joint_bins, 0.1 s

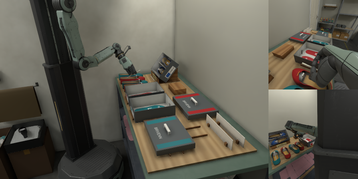R joints -88 1 101 -44 -99 127, 257 418 165, 25 41 -88, 80 -60 -5, 0, tips 22 45 129, 25 65 131, 8 53 83, -13 49 74. Torso joints 824. Base. Camera 1367 -787 767, -62 66 -41, 75 66 -7

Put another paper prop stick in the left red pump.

125 129 123 128 126 138 1 128 128 128 128 128 128 128 128 128 128 128 128 128 128 128 128
